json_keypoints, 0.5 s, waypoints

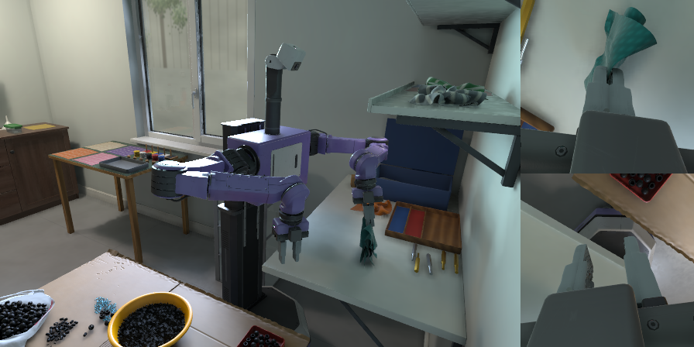R 380 -306 111, 0 0 -100, -54 -84 0, 33. L 484 18 138, 28 -9 -96, -83 -53 -19, 3. Base. Camera 842 -967 651, -62 71 -33, 75 67 2
{"right": {"points": [379.5, -306.8, 231.1, 394.3, -284.1, 111.2, 365.6, -328.6, 110.9]}, "left": {"points": [450.1, 29.0, 253.0, 474.2, 11.7, 136.1, 493.5, 24.0, 140.6]}, "base": [0.0, 0.0, 0.000]}

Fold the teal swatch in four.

{"right": {"points": [379.5, -306.7, 231.3, 394.4, -284.2, 111.5, 365.7, -328.7, 111.2]}, "left": {"points": [441.8, 119.8, 294.6, 469.0, 108.9, 177.6, 485.4, 127.2, 182.4]}, "base": [0.2, 0.0, 0.000]}
